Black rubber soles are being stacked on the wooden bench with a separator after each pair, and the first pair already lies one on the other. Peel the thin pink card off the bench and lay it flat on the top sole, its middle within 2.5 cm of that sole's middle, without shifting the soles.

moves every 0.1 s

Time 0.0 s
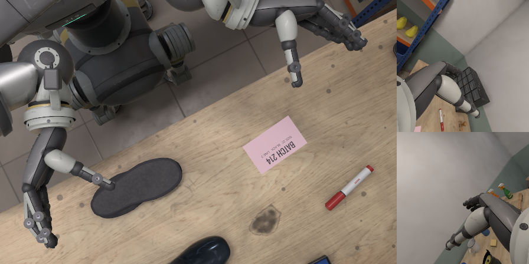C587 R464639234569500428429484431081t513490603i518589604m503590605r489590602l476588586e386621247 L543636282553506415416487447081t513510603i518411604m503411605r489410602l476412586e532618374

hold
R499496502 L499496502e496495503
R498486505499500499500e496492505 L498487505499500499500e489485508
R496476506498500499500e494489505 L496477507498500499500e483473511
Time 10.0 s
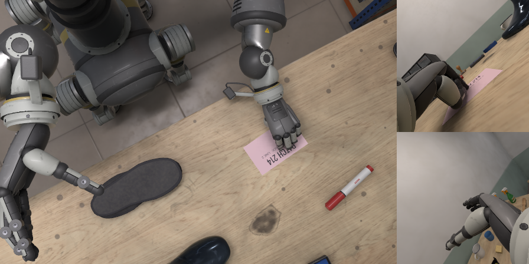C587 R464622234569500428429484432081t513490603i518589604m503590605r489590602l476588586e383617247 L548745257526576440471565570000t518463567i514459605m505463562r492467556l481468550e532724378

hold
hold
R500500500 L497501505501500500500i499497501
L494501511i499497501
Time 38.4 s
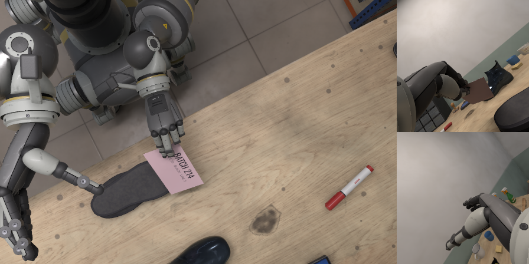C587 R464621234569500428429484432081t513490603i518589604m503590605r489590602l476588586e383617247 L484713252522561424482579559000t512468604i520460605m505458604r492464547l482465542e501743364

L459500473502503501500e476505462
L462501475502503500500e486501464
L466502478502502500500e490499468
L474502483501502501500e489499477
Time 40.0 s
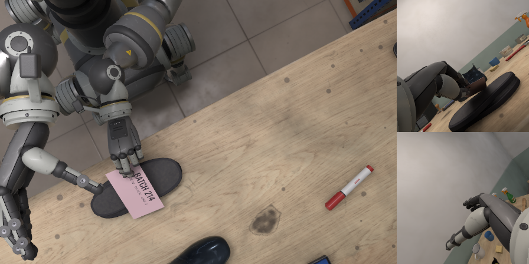C587 R464621234569500428429484432081t513490603i518589604m503590605r489590602l476588586e383617247 L465729243519564426484577562000t512469604i520459605m505458604r492464548l482465544e490745356

L498517506t500499500i500501500m500501500l499500500
L499512503t500499500i501500500m500499500
L500506502t500499500i500499500
L500502501t500500499m500498500
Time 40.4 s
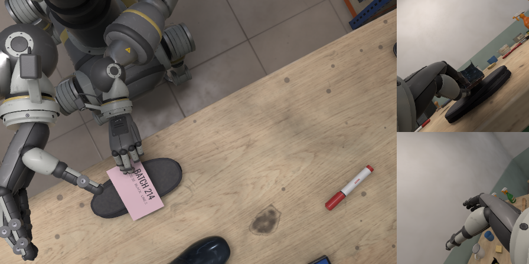C587 R464621234569500428429484432081t513490603i518589604m503590605r489590602l476588586e383617247 L464735245519564426484577562001t512470605i521457606m505457604r492464548l481465544e489746360

hold
Lt500502499i500498500m500497500
Lt500504500i500494500m500495500r500501501l501500501
Lt500504500i500493500
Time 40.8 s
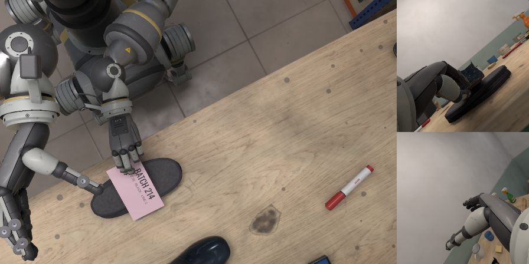C587 R464621234569500428429484432081t513490603i518589604m503590605r489590602l476588586e383617247 L464735245519564426484577562007t512473604i520454605m505452604r492465549l481465544e489746360

Lt500505501i499491500m500494501r500500503l501501503
Lt500502500r500500503l500500503
Li500497500r500500503l501501504
L499500503t500498500
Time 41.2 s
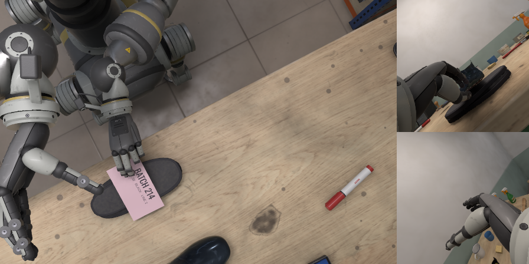C587 R464621234569500428429484432081t513490603i518589604m503590605r489590602l476588586e383617247 L464735245519564426484577562016t512476604i520447605m505448605r492465552l482466548e489746360

L498499507m500499500r500500502l501501502
L497499512t500499500l500500501
L496500516l500500501
L495496521r500501501
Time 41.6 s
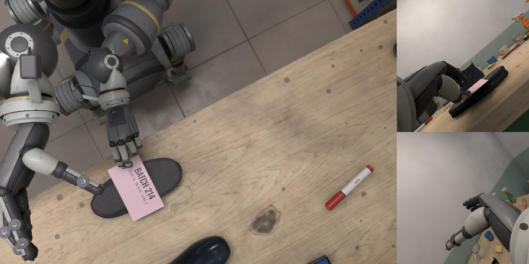C587 R464621234569500428429484432081t513490603i518589604m503590605r489590602l476588586e383617247 L463734251519564426484577562015t512474604i520447605m505447605r492465554l482467550e488746364

L494489525
L494478525t500504500i500496500m500496500e501499514
L495467523t500507500i500493500m500493500r500501501e500499506
L495463518t500510500i500490500m500490500e496501498
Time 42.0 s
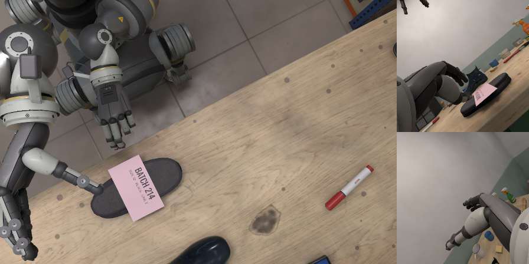C587 R464621234569500428429484432081t513490603i518589604m503590605r489590602l476588586e383617247 L460723261519564426484577562025t512479604i520442605m505442605r492466555l482467550e488745370

L497464512t500511500i500489500m500489500e493502492
L498474506t500511500i500489500m500489500
Lt500512500i500489500m500489500
L500498500t500512500i500489500m500489500
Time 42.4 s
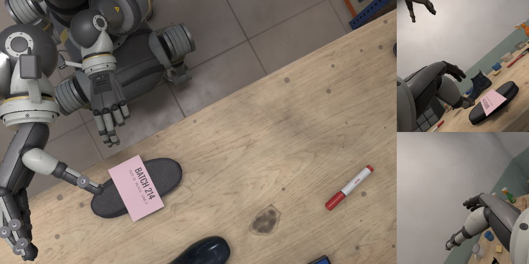C587 R464621234569500428429484432081t513490603i518589604m503590605r489590602l476588586e383617247 L459715264519564426484577562053t512493605i520427606m505428605r492467555l482467550e485746367

Lt500512500i500489500m500489500
Lt501511500i500491500m500489500
L500500500t501510499i500492500m500489500
Lt500508499i500494499m500492500
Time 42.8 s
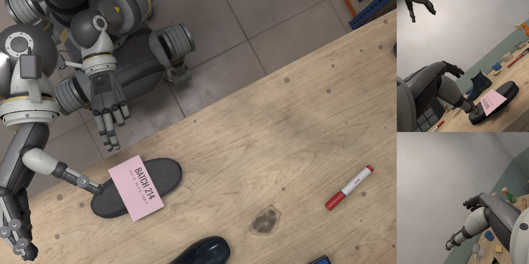C587 R464621234569500428429484432081t513490603i518589604m503590605r489590602l476588586e383617247 L460715264519564426484577562080t513507604i520415605m506413606r492467555l482467550e485746367

Li500495499
hold
Lt500501500
hold
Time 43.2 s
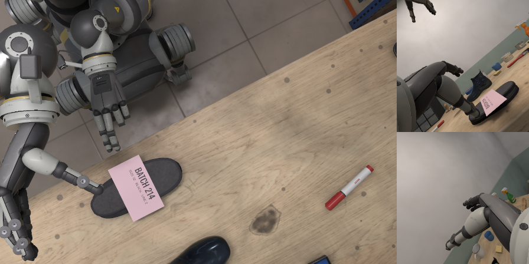C587 R464621234569500428429484432081t513490603i518589604m503590605r489590602l476588586e383617247 L460715264519564426484577562081t512511603i520411604m506411606r492467555l482467550e485746367

hold
hold
hold
hold
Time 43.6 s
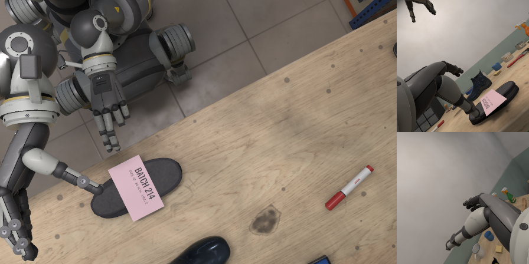C587 R464621234569500428429484432081t513490603i518589604m503590605r489590602l476588586e383617247 L460715264519564426484577562081t512511603i520411604m506411606r492467555l482467550e485746367

done
